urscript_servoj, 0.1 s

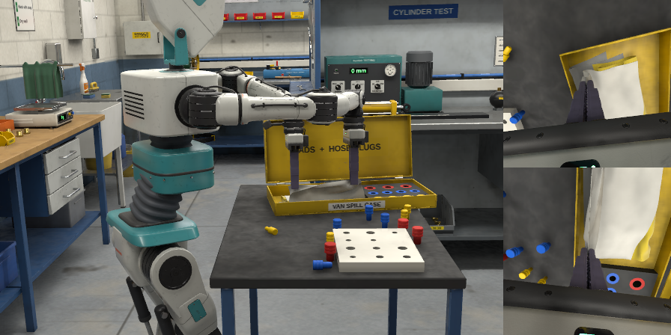R joints 88 23 -91 61 -93 94 -113, 577 -194 95, -5 -9 -99, 47 87 -11, 3. L joints 96 -3 -103 80 102 -73 51, 410 -105 87, -5 -9 -99, 48 87 -11, 3. Torso joints 371. Base. Camera -621 -1687 576, 47 85 -22, 87 -49 -3
servoj([1.5337, 0.3941, -1.5811, 1.0689, -1.6300, 1.6338, -1.9713]) # right
rq_move(250) # right
servoj([1.6773, -0.0499, -1.7982, 1.3911, 1.7867, -1.2783, 0.8977]) # left
rq_move(250) # left
set_torso([0.371])
set_base([0.000, 0.000, 0.0000])

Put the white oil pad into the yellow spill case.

servoj([1.5303, 0.3383, -1.5827, 1.0063, -1.6338, 1.6284, -1.9786]) # right
rq_move(255) # right
servoj([1.6719, -0.0109, -1.8009, 1.4098, 1.7801, -1.2777, 0.8770]) # left
rq_move(245) # left
